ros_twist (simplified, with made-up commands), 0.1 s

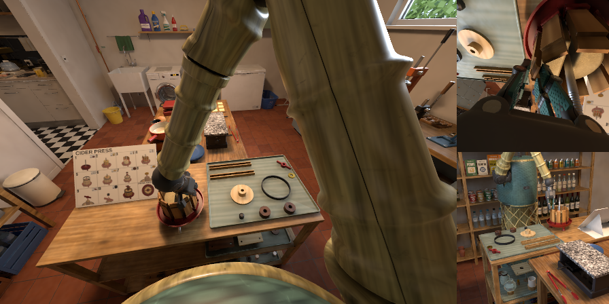R 555 92 189, 45 -13 -88, 29 96 1, 19. Base. Head -8 40. Camera 134 -12 738, 76 -11 -64, -14 -99 0

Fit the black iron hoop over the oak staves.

twist: {linear: {x: 0.000, y: 0.007, z: 0.066}, angular: {x: 0.00, y: 0.00, z: 0.00}}
gripper: {position: 0.019}
cmd_vel: {linear: {x: 0.000, y: 0.000}, angular: {z: 0.00}}
head: {pan: 0.00, tilt: 0.00}
